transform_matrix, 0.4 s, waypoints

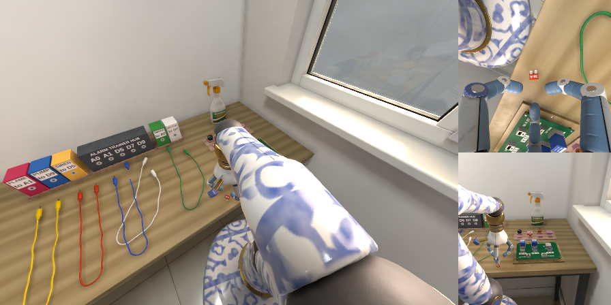R 286 56 912, 0 1 -100, 96 28 1, 38, tips 0 -29 133, 23 13 133, -22 13 133. Camera 17 129 1398, 66 -19 -73, -27 -96 0
matrix: -0.278 0.960 0.003 0.286 0.960 0.278 0.010 0.056 0.009 0.006 -1.000 0.912; gripper: 0.038; thumb: 0.000 -0.029 0.133; index: 0.023 0.013 0.133; middle: -0.022 0.013 0.133

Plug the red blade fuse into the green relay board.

matrix: -0.338 0.941 0.008 0.286 0.941 0.338 0.008 0.056 0.005 0.010 -1.000 0.893; gripper: 0.037; thumb: 0.000 -0.026 0.133
